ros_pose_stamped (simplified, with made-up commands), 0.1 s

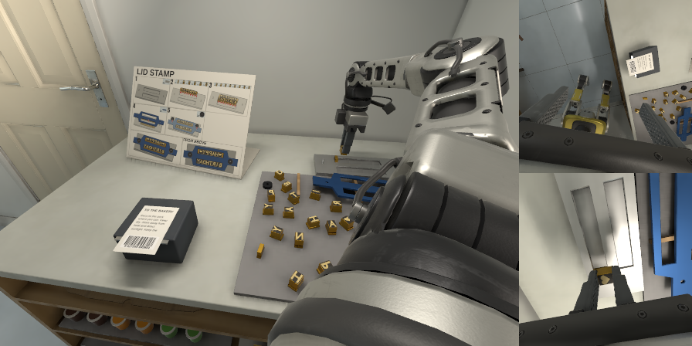R 239 -732 934, 1 1 -100, -49 87 0, 21. L 402 -42 1276, 0 0 -100, 0 -100 0, 110. Base. Head -55 35. Camera 91 -72 1277, 47 -67 -58, -82 -58 0
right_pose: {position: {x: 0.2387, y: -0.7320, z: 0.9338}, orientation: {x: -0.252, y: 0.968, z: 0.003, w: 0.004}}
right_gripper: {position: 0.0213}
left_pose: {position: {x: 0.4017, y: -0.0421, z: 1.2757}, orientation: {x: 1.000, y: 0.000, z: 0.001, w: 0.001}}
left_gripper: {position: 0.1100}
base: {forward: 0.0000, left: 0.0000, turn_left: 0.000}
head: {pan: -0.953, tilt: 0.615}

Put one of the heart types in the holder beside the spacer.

right_pose: {position: {x: 0.2392, y: -0.7455, z: 0.9206}, orientation: {x: -0.244, y: 0.970, z: 0.002, w: 0.001}}
right_gripper: {position: 0.0121}
left_pose: {position: {x: 0.4016, y: -0.0417, z: 1.2757}, orientation: {x: 1.000, y: 0.000, z: 0.000, w: 0.000}}
base: {forward: -0.0001, left: 0.0002, turn_left: -0.001}
